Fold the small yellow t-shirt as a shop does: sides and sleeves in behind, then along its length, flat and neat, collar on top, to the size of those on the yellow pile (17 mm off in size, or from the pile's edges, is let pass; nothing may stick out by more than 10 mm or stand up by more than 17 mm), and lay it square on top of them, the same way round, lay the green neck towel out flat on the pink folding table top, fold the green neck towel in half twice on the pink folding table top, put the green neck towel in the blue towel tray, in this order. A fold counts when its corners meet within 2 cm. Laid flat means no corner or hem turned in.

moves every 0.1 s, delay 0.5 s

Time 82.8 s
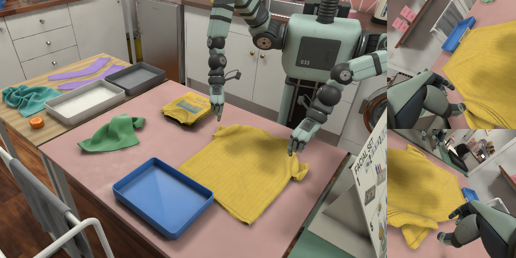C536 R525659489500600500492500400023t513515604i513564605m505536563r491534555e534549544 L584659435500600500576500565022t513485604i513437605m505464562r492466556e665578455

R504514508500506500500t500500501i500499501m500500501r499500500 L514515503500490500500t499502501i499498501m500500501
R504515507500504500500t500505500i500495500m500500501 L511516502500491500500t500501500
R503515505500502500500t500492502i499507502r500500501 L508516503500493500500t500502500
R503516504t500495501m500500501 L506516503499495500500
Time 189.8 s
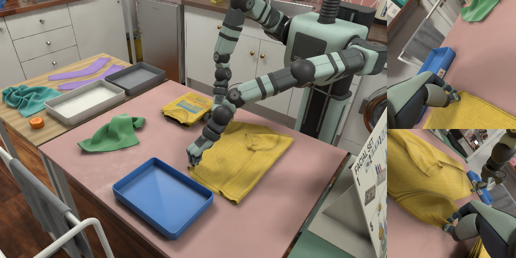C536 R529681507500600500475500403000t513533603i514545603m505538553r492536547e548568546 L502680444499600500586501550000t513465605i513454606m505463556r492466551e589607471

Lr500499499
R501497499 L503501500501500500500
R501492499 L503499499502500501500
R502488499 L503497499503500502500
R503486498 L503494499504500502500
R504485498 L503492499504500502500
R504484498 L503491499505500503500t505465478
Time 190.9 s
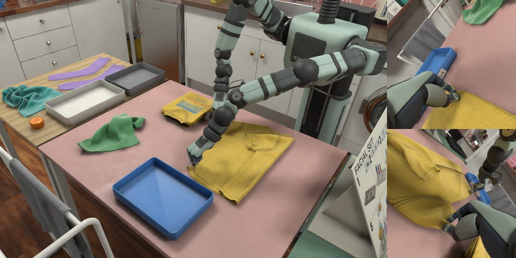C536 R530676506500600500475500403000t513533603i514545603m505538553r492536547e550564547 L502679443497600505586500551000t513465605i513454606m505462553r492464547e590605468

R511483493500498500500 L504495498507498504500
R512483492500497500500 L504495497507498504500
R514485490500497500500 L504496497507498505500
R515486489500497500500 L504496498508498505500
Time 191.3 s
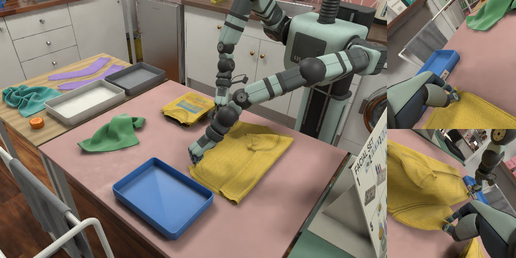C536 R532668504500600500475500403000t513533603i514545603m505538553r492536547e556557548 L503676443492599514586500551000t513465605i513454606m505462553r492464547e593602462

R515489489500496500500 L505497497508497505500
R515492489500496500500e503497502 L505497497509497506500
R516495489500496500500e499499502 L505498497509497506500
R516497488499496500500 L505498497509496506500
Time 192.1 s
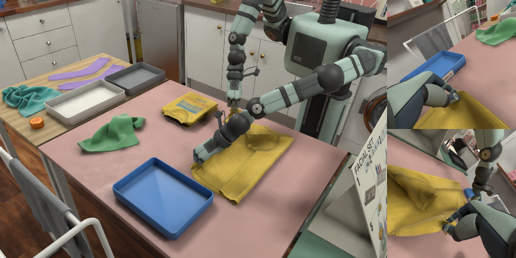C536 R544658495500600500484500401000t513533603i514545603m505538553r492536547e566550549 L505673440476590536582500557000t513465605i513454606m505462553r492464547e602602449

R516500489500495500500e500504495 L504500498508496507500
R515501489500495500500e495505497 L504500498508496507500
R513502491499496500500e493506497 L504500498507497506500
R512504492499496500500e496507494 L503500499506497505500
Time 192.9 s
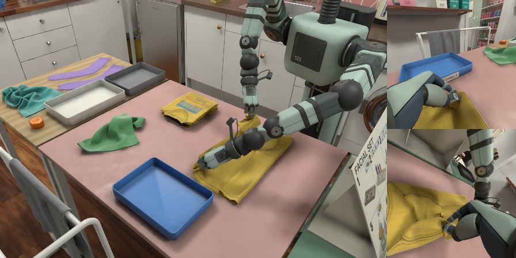C536 R557658484500600500499500400000t513533603i514545603m505538553r492536547e566552546 L508673438453571553575500566000t512465605i513454606m505462552r492464547e614610439

R508510496500497500500e492511494 L502501500504498504500
R508509497e493511494 L502501501503498503500
R506506498499498500500e494508496 L502500500502498502500
Re496505498
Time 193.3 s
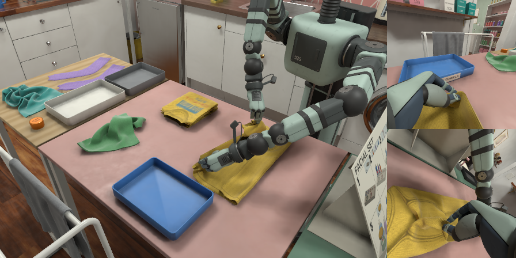C536 R562662480500600500506500400000t513533603i514545603m505538553r492536547e564555543 L509673437446563556572500569000t512465605i513454606m505462553r492464547e617614437

R501500501500500500500
L500499502
hold
hold
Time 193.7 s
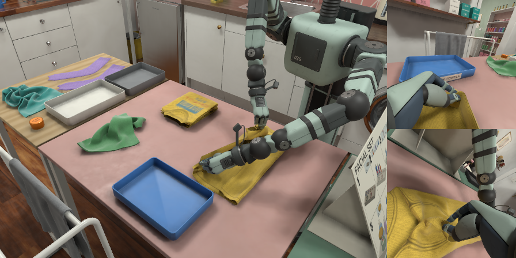C536 R565666478500600500509500400000t513533603i514545603m505538553r492536547e562558541 L509673437442558557570500571000t512465605i513454606m505462552r492464547e618616437

L500499501
R499500502 L498499502
hold
R500499502
hold
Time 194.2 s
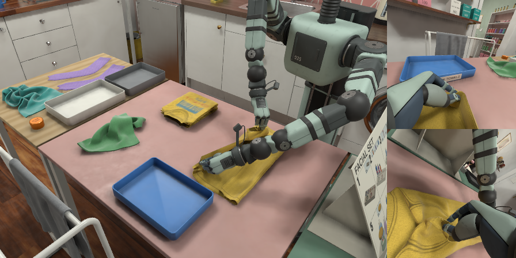C536 R565666478500600500509500400000t513533603i514545603m505538553r492536547e562559541 L509673437442557557570500571000t512465605i513454606m505462552r492464547e618616436

hold
R502502501500499500500 L502500500501500502500
R503505500500498500500 L503501499502499503500
R503508499500497500500 L503501498503499503500
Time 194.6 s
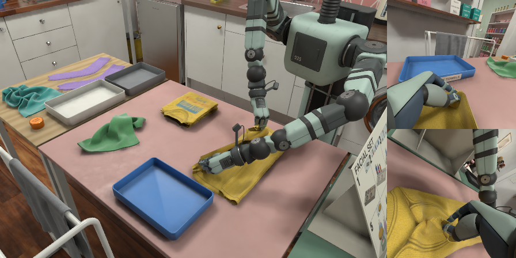C536 R565666478500600500509500400000t513533603i514545603m505538553r492536547e561559541 L508674437442557557570500571000t512465605i513454606m505462552r492464547e618616437

R504508499500497500500 L504501497504499504500
R504509500500497500500 L504502497505499505500
R504508500500497500500 L504502497504498505500
R504507500500497500500e493510497 L504501498503498504500
R503506500500497500500e491509500 L503500499503499503500
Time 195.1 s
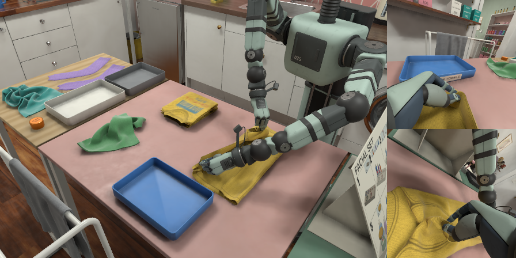C536 R566668478500600500511500401000t513533603i514545603m505538553r492536547e561561540 L509674436440555558570500572000t512465605i513454606m505462552r492464547e619618436

L502500500
hold
hold
hold
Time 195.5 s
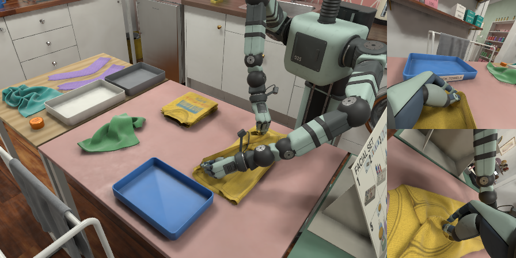C536 R567672477500600500516500401000t513533603i514545603m505538553r492536547e559564538 L511675434435547560568500573000t512465605i513454606m505462552r492464547e621622436

hold
R500500501
hold
hold
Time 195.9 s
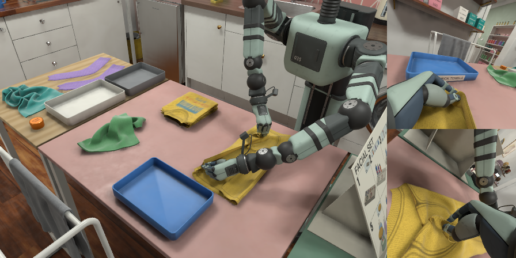C536 R568673477500600500518500402000t513533603i514545603m505538553r492536547e558565538 L511675434434544561568500574000t512465605i513454606m505462553r492464547e622623436

Li508536477
Rt503527486i505475486 L500498502499500499500t504470483i507532481m500500501r500500501
R500499502t502520491i504481491m500500502r500499501 L500497502498500498500t502486494i503516493m500501505r500501504
Rt500506498i501495498m500499506r500499504 L500497502498500498500t501498499i501505498m500501506r500502507
R500498502t499493501i499508501m500499505r500497506 L500497501498500498500t500504500i500498499m500501507r500500506
Rt499495501i499506501m500499507r500498506 L501496501497501497500t500502500i500501499m500500506r500501505
R500498501t499491502i498510502r500499505 L501496501496501496500t500504499i499498499m500500504
Rt500495501i499504501m500500504 L501496500495501496500
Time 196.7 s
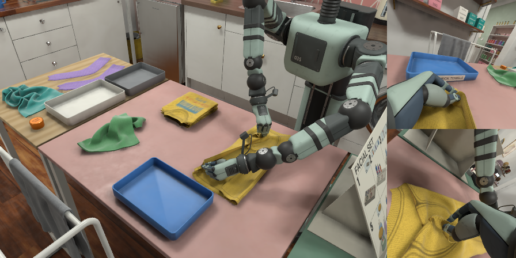C536 R568673477500600500518500402000t513533603i514545604m505538553r492536547e558565538 L511675434435545561568500573000t512465605i513454606m505462553r492464548e622622436

R500498502t500494500i499505500 L501495501495502495500t500506499i499495500
R500497502t500493500i500506500 L501494502495503494500t500507500i499493500
R500496502499499500500t500493500i500507500 L501492502494503494500t500509500i499490500
R500495502499498500500 L500491503493503493500
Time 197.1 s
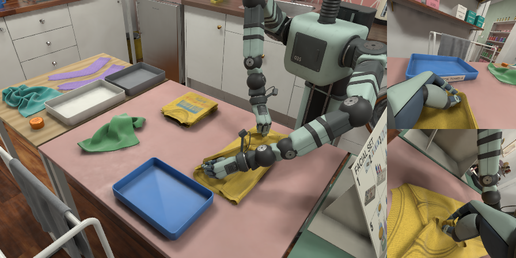C536 R568673477500600500518500402003t513528604i513551605m505536560r492533553e558565538 L511674434437550559568500573000t512469605i514453605m505463561r492466555e621619435

R499492502500496500500i500503500 L500489504491504492500
R499490503500494500500 L500488505490504491500
R498489503500493500500 L501487506490505491500
R499488504500492500500 L501486507489505490500
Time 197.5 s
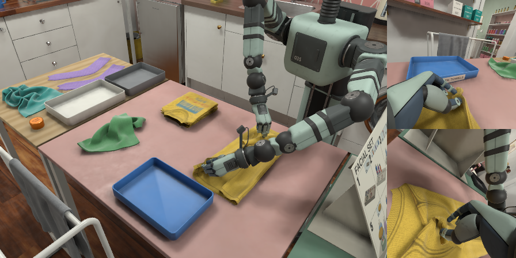C536 R567672477500600500518500402012t512522604i512556605m505537563r492534555e558564538 L511673434442558557570500571005t512474604i513449605m505463562r492466556e620615435

R499488503500491500500 L501487507488505490500
R498489503500491500500 L500488507488505491500
R498490503499492500500 L500491506489505491500
R499492504499492500500i500499500 L500492506489505492500
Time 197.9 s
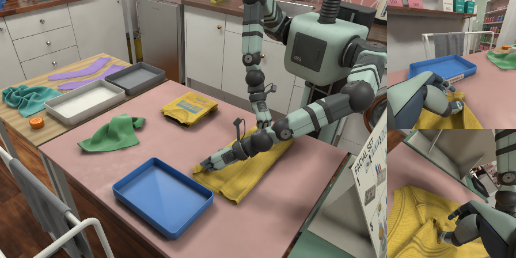C536 R567669478500600500525500403019t512517605i513562605m505537563r492534555e558562541 L512668435454573551574500567015t512480604i512441605m505463562r492466556e617604437

R498494504500492500500 L499494507489505492500
R498495503500492500500t500502500i500498500 L498496508490504493500
R499496502500492500500t500505499i500496499m500500499 L496496509490504494500
R499496503500492500500t500502500i500499500m499500500 L495497510490504494500
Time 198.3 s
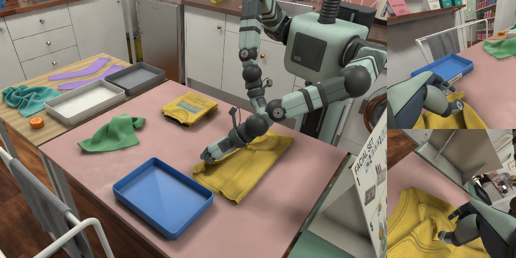C536 R566664479500600500537500407019t512517605i513562605m505537563r492534555e557560544 L512664437469586540579500561015t512480604i512441605m505463562r492466556e612595441

R499496503500492500500t500505499i500496499m500500499 L494497511490504494500
R499497503500491500500t501512497i501488497m500500498r500500498 L493498512490504494500
R499498503500491500500t500502500i500498500m500500501r499500500 L492498513490504494500
R498498503500492500500t500503500i500498500m500500501r499500500 L493498512491504495500
